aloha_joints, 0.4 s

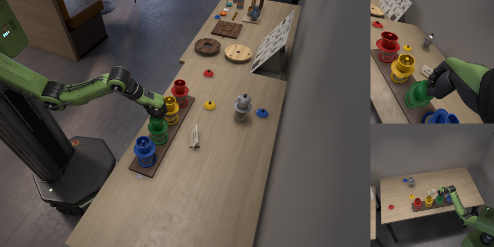R joints 35 -7 82 -81 -9, 652 -87 177, 0 0 -100, 98 20 0, 9, tips 15 34 124, 24 56 126, 6 59 125, -11 43 55. Torso joints 785. Base. Camera 861 -711 900, -9 63 -77, 99 14 0
[0.613, -0.118, 1.433, -1.413, -0.163, 0.09, 0.015, 0.034, 0.124, 0.024, 0.056, 0.126, 0.006, 0.059, 0.125, -0.011, 0.043, 0.055, 0.785, 0.000, 0.000, 0.000]

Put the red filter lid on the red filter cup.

[0.651, -0.122, 1.477, -1.495, -0.159, 0.24, 0.015, 0.028, 0.124, 0.023, 0.066, 0.126, 0.006, 0.066, 0.125, -0.010, 0.040, 0.063, 0.785, 0.000, 0.000, 0.000]
